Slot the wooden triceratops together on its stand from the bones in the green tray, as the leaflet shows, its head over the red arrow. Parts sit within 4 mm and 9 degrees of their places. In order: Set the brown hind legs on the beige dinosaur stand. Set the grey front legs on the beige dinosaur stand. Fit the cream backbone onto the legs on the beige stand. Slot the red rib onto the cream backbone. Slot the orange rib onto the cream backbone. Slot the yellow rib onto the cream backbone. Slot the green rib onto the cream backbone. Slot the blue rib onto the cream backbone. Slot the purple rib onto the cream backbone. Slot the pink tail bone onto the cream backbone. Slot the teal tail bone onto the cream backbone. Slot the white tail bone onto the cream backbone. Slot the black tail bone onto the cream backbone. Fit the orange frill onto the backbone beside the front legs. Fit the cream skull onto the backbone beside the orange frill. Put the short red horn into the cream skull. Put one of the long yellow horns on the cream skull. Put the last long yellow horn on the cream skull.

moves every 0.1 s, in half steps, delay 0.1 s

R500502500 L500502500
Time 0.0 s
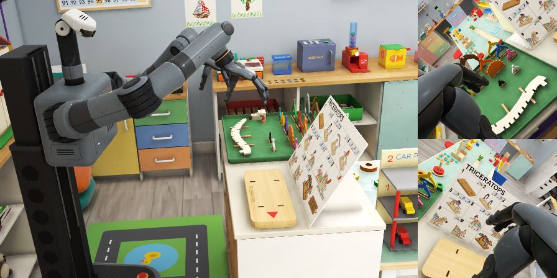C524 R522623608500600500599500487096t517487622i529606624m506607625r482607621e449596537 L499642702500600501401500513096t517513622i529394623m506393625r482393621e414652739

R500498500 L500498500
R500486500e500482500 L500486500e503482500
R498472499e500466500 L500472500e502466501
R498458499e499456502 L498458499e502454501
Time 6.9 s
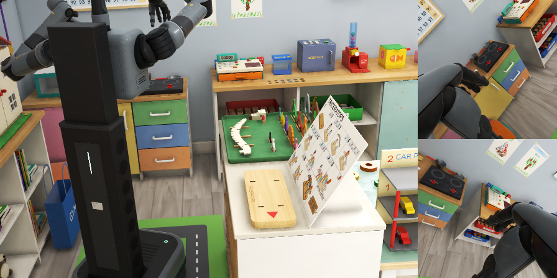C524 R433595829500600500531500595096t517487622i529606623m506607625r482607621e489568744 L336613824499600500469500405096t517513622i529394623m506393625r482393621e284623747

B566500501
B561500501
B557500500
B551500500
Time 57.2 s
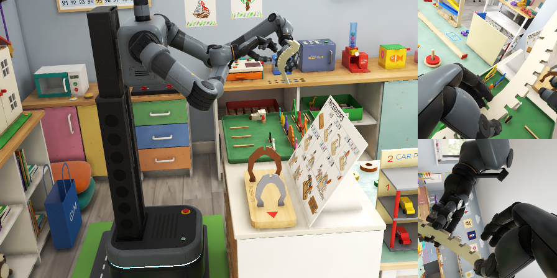C524 R558618730588535468548433557032t517523623i526571625m506571625r487541566e486632644 L571635742443560443420475554029t518477623i526431625m506432624r486457556e498636800

R541512483502494504500t500505500i499494500m500494500
R548516481t500505500
R541518485t500504500i499494500m500494500 Lt502470490
R530514489t500504500i499494500m500494500
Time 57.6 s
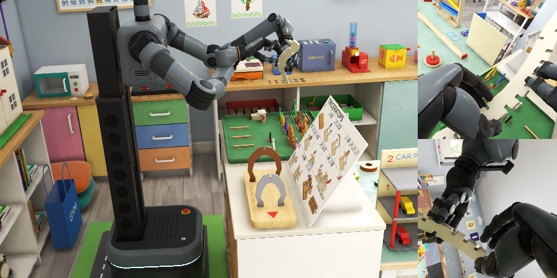C524 R565620727588537471547434558023t517527623i525566625m506566625r487541566e485631641 L571635742443560443420475554029t518477623i526431625m506432624r486457556e498636800

R519510493i499494499m500494499e504488495
R508506497t500504500i499493499m500494499e503490497
Rt500504500i499494500m500494500
R500502500t500504500
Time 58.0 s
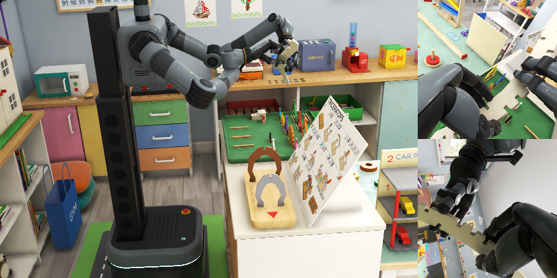C524 R570622725588537471547433558010t517531624i524558624m506558624r487541566e485630641 L571635742443560443420475554029t517477623i526431625m506432624r486457556e497636800

Rt500504500i500495500m500495500
Rt500505500i500496500m500495500
Rt500501499i500498499m500499499
Rt501512496i500494497m500495497r500500499
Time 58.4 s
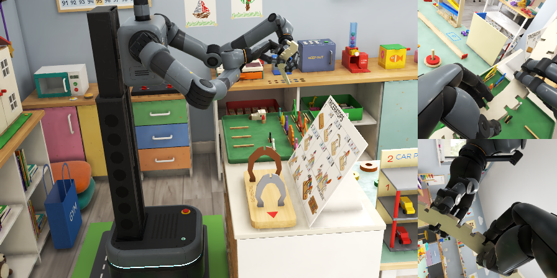C524 R570622725588537471547433558004t517534624i524554625m506554625r487541566e485630641 L571636742443560443420475554029t517477623i526431625m506432624r486457556e497636800

Rt502522491i499489495m500490494r500500497
Rt504529487i499486493m500487492
Ri499486494r500500497
Rt504527488i499485494m500487493r500500497
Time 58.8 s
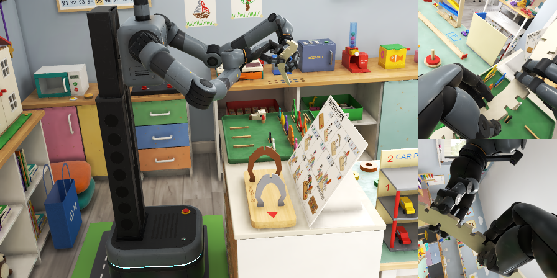C524 R570622725588537471547433558000t517536623i524553624m506553624r487541564e485630641 L571635742443560443420475554029t517477623i526431625m506432624r486457556e497636800

hold
Rr500500497 Lt503477494i499513497m500510497
Lt501492499i500504499m500504499
Rr500500497 Lt500501500i500499500m500499500
